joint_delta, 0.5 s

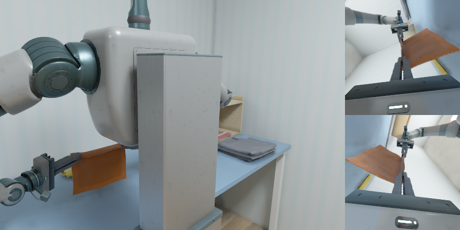R joints 38 68 -101 119 36 39 75, 362 -136 192, 31 95 7, -25 1 97, 5. L joints 32 60 -92 121 35 30 75, 367 72 192, 27 -96 8, 26 0 -97, 5. Torso joints 831. Base. Camera -522 438 563, 69 -69 -22, -71 -71 1

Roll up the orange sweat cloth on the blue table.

R489480541444422586369499 L487473533458430569350499 B500500500
